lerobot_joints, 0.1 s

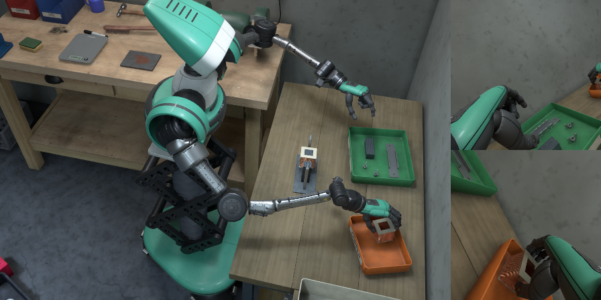R joints 51 23 -33 70 26 -45 -6, 725 -198 903, 39 -15 -91, 85 42 30, 52, tips 12 16 124, 21 83 126, 4 83 125, -13 84 122, -27 81 109. L joints 61 66 -61 108 43 -22 51, 608 189 1025, 46 -41 -79, -82 15 -55, 36, tips 15 -12 124, 15 -82 125, 6 -43 74, -10 -40 66, -22 -39 60. Torso joints 266. Base. Camera 506 -1221 2247, -20 66 -73, 96 27 -2
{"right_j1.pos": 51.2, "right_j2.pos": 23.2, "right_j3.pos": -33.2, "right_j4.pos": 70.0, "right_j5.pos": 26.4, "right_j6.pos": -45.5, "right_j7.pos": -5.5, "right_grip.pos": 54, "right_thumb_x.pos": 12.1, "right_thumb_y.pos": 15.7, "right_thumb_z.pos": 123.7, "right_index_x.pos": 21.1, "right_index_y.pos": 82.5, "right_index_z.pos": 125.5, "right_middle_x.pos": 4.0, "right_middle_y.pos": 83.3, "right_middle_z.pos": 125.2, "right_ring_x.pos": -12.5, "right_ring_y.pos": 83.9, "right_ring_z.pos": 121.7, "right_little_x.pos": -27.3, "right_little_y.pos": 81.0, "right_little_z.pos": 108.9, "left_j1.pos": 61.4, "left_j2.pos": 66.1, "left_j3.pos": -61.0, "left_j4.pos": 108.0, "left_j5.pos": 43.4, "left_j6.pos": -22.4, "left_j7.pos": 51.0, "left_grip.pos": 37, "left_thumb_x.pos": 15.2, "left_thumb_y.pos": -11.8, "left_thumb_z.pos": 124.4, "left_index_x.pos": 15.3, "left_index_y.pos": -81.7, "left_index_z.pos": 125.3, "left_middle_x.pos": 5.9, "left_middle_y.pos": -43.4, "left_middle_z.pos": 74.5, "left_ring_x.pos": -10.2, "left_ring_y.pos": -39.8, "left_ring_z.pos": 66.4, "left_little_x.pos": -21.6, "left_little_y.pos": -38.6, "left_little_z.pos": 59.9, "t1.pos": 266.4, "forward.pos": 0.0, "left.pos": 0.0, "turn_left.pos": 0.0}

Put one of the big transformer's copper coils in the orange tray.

{"right_j1.pos": 50.9, "right_j2.pos": 23.2, "right_j3.pos": -33.2, "right_j4.pos": 69.5, "right_j5.pos": 26.6, "right_j6.pos": -45.1, "right_j7.pos": -5.7, "right_grip.pos": 55, "right_thumb_x.pos": 12.0, "right_thumb_y.pos": 14.7, "right_thumb_z.pos": 123.7, "right_index_x.pos": 21.1, "right_index_y.pos": 83.5, "right_index_z.pos": 125.5, "right_middle_x.pos": 4.0, "right_middle_y.pos": 84.3, "right_middle_z.pos": 125.3, "right_ring_x.pos": -12.5, "right_ring_y.pos": 84.6, "right_ring_z.pos": 121.8, "right_little_x.pos": -27.3, "right_little_y.pos": 82.5, "right_little_z.pos": 108.9, "left_j1.pos": 61.5, "left_j2.pos": 66.1, "left_j3.pos": -61.0, "left_j4.pos": 108.1, "left_j5.pos": 43.4, "left_j6.pos": -22.5, "left_j7.pos": 51.0, "left_grip.pos": 37, "left_thumb_x.pos": 15.2, "left_thumb_y.pos": -12.1, "left_thumb_z.pos": 124.4, "left_index_x.pos": 15.3, "left_index_y.pos": -80.9, "left_index_z.pos": 125.2, "left_middle_x.pos": 6.0, "left_middle_y.pos": -44.0, "left_middle_z.pos": 74.6, "left_ring_x.pos": -10.3, "left_ring_y.pos": -39.8, "left_ring_z.pos": 66.3, "left_little_x.pos": -21.2, "left_little_y.pos": -39.1, "left_little_z.pos": 59.5, "t1.pos": 266.1, "forward.pos": -0.1, "left.pos": -0.1, "turn_left.pos": 0.0}
